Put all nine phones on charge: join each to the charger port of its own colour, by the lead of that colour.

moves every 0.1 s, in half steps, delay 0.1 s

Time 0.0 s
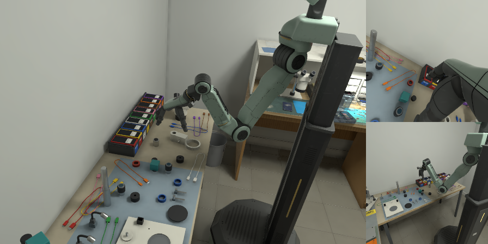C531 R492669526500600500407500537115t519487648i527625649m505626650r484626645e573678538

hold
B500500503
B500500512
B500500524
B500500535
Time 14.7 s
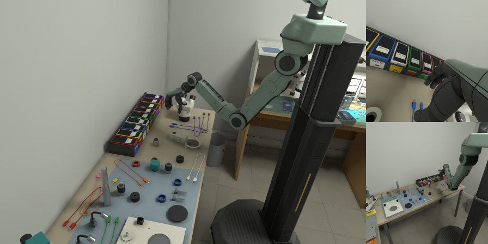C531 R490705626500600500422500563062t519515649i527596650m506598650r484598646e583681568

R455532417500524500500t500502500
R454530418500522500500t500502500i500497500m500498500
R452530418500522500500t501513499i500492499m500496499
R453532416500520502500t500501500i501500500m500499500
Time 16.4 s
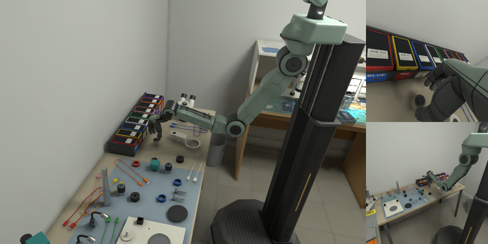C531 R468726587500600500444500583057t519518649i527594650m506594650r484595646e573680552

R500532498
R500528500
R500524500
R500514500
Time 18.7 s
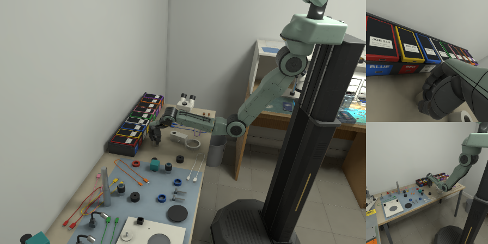C531 R468734586500600500444500583027t520533648i527579650m505581650r484574646e574680552

R500490500
R500478500
R500462498
R501450494
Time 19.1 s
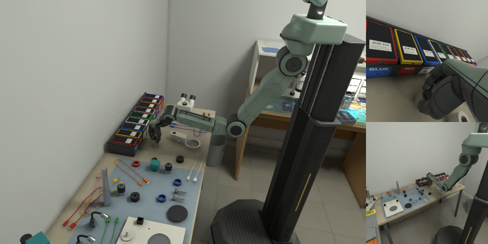C531 R468729586500600500444500583027t520533648i528579650m505581650r484574646e574680552

R505440475
R509440451
R515464423
R517488403
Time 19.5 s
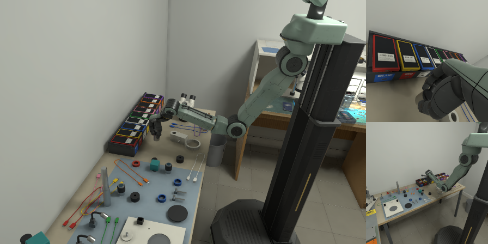C531 R470718576500600500444500583027t520533648i528579650m505581650r484574646e575680548

R518500396
R519500394
R519500394
R519500394
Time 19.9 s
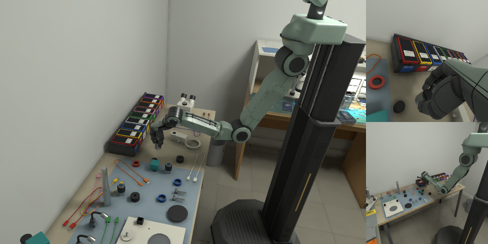C531 R474718553500600500444500583027t520533648i528579650m505581650r484574646e578682540

R519500394
R518500396
R518500396
R518498396
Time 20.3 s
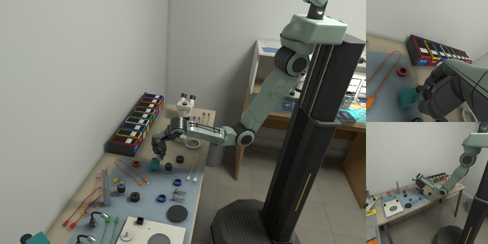C531 R479718529500600500444500583027t520533648i528579650m505581650r484574646e579681532

R518498396
R518504399
R512524425
R507544457
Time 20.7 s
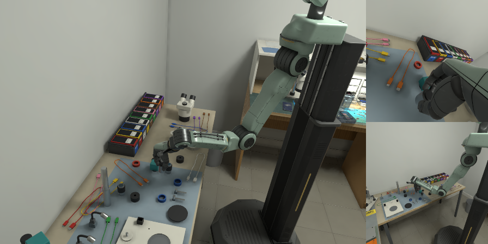C531 R482720508500600500444499583027t520533648i528579650m505581650r484574646e578680524

R503550484
R501544496
R502536502
R502528502
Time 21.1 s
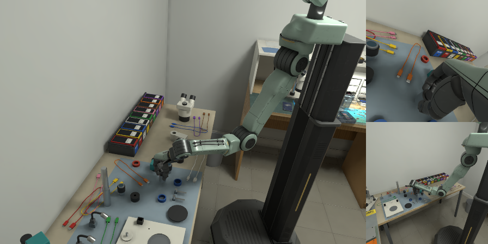C531 R483730506500600500444500583027t520533648i528579650m505581650r484574646e579680524

R500520500
R498514500
R500508500
hold
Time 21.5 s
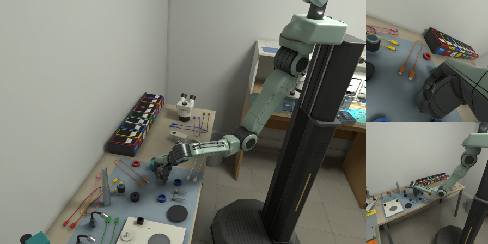C531 R483734506500600500444500583027t520533648i528579650m505581650r484574646e579680524

hold
hold
Rt500508499i500495499m500495499
Rt500503500i500498500m500498500
Rt500500499i500501500m500501500
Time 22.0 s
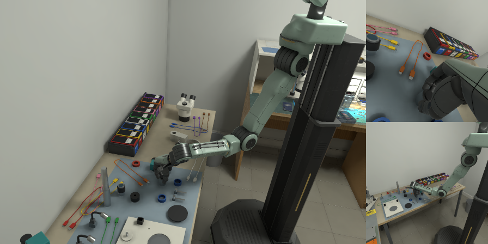C531 R483734506500600500444500583028t520533649i528578650m505581650r484574646e579680524

Rt500500499r500501500
Rt500500499i500501500m500501500r500502500
Rt500499500i500501500m500501500
Rt500497500i500504500m500503500r500504500
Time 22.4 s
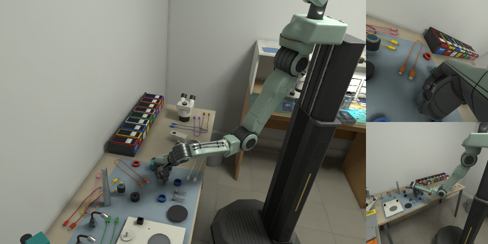C531 R483734506500600500444500583031t520531648i528580650m505582651r484575646e579680524

Rt500493501i500507500m500506500r500508500
Rt500490500i500510500m500509499r500513500
Rt500490500i500510500m500509499r500514500
Rr500511500
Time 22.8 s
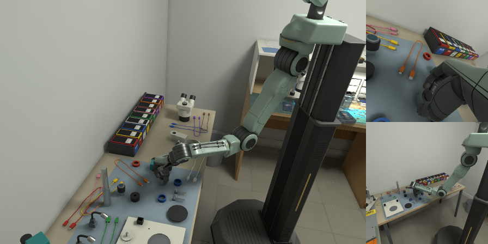C531 R483733506500600500444500583047t520523649i528589650m505590650r484586646e579680524

hold
hold
hold
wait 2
R500488500
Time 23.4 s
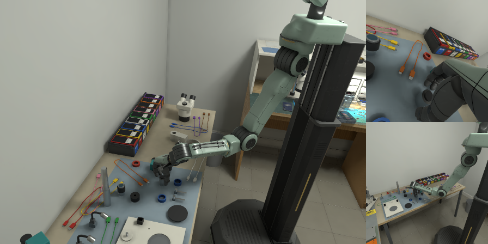C531 R483733506500600500444500583056t520518648i528594650m505594650r484594646e579680524

R500476500
R500464500
R500460500
R500466500
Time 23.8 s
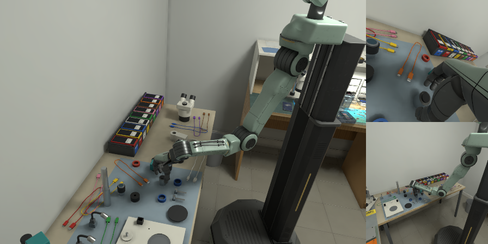C531 R483728506500600499444500583056t520518648i528594650m505594650r484594646e579680523

R500476500
R500488500
hold
R500500500
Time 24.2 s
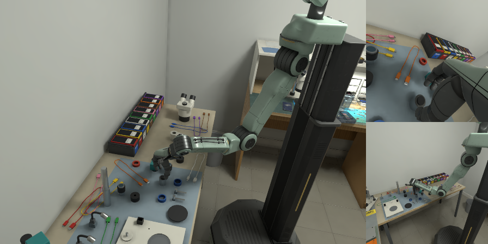C531 R483723506500600500444500583056t520518648i528594650m505594650r484594646e578680523

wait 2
Rt500496501i499505501m500494498r500499499
Rt500487502i497515502m500479487r500483493
Rt500477501i494522500m501464466r501460472
Rt500475498i493523497m502467450r502458450
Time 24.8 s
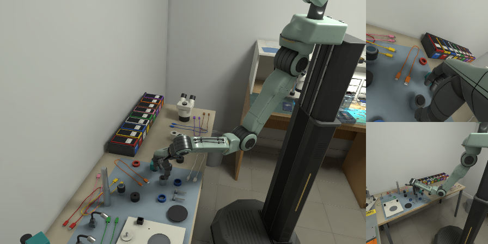C531 R483723506500600500444500583063t519509650i526605652m505579641r484583641e578680523

Rt500482497i495516497m502483459r502474449
Rm501495477
Rm501499491r501501486
Rr500501493
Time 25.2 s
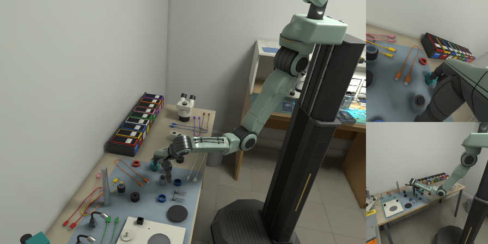C531 R483723506500600500444500583083t519487647i520625648m508553592r486547585e578680523

hold
hold
hold
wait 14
R499500506500496502500t500505501i500495501
